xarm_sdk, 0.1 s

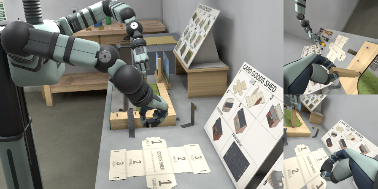R 463 -461 190, -13 28 -95, 91 42 0, 26, tips 13 17 105, 19 55 105, 5 55 105, -9 37 47. L 466 -54 202, 20 -2 -98, 0 100 -2, 12, tips 12 -29 104, 20 -53 105, 5 -53 105, -8 -32 49. Base. Camera 406 -1306 590, 4 94 -35, 100 -6 -5
right.set_servo_cartesian([463.2, -461.1, 189.6, 179.9, -18.0, 114.6])
right.set_gripper_position(270)
right.move_thumb(12.9, 17.2, 104.5)
right.move_index(19.4, 55.5, 105.4)
right.move_middle(4.9, 55.5, 105.5)
right.move_ring(-8.6, 36.6, 46.8)
left.set_servo_cartesian([466.1, -54.1, 201.8, -179.0, 11.5, -180.0])
left.set_gripper_position(122)
left.move_thumb(12.3, -28.6, 104.4)
left.move_index(19.7, -52.5, 105.1)
left.move_middle(5.2, -52.9, 105.0)
left.move_ring(-8.3, -31.6, 49.3)
base.move(0.0, 0.0, 0.0)

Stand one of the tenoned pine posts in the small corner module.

right.set_servo_cartesian([463.1, -460.3, 190.1, 179.9, -17.9, 114.6])
right.set_gripper_position(112)
right.move_thumb(14.1, 26.7, 103.4)
right.move_index(18.9, 50.4, 104.2)
right.move_middle(4.8, 51.5, 104.3)
right.move_ring(-8.6, 36.7, 46.9)
left.set_servo_cartesian([465.6, -56.6, 196.1, -178.4, 11.7, -180.4])
left.set_gripper_position(0)
left.move_thumb(13.8, -40.6, 100.4)
left.move_index(18.8, -46.7, 103.3)
left.move_middle(4.8, -48.3, 103.3)
left.move_ring(-8.4, -31.6, 49.5)
base.move(0.0, 0.2, 0.0)
